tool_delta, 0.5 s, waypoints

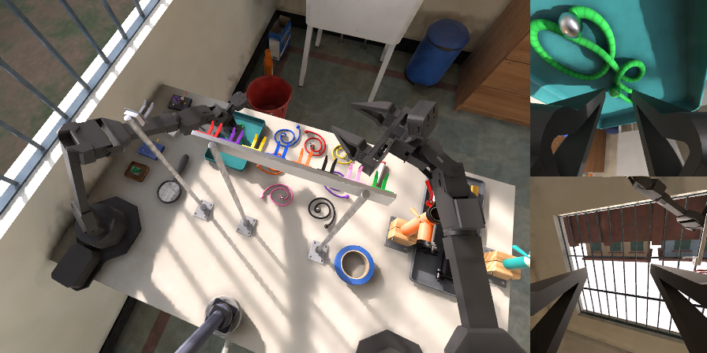R 139 477 325, -76 6 64, -64 -1 -76, 66. L -138 880 561, 35 89 30, -61 -3 79, 27. Camera 910, -4 92 39, 100 5 0

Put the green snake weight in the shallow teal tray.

R500500500500500500499 L483500427500503500538
